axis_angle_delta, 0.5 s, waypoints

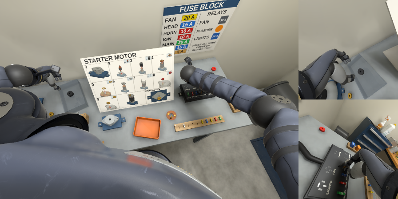R 580 -94 52, 4 -9 -100, 43 -90 10, 0, tips 15 39 124, 17 53 125, 7 45 62, -10 43 56, -22 42 51. L 278 573 160, 0 0 -100, -75 -66 0, 44, tips 15 -17 124, 23 -77 125, 6 -76 125, -10 -40 66, -21 -39 60. Base. Head 23 63. Camera 108 25 709, 42 18 -89, 39 -92 0

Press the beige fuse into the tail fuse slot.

right position: -0.1 0.1 -1.0; rotation: 0.00 0.92 -0.40 0.2; gripper: 0.0; thumb: 0.3 2.3 -1.0; index: 0.5 -2.2 -1.2; middle: 0.0 0.0 0.0; ring: 0.0 0.0 0.0; little: 0.0 0.0 0.0
left position: 0.0 0.0 0.0; rotation: -0.13 0.34 -0.93 0.7; gripper: 4.5; thumb: 0.1 0.1 0.0; index: 0.0 0.0 0.0; middle: 0.0 0.1 0.0; ring: 0.0 0.0 0.0; little: 0.0 0.1 0.0
base: 0.0 0.0 0.0
head: -0.1 -0.1
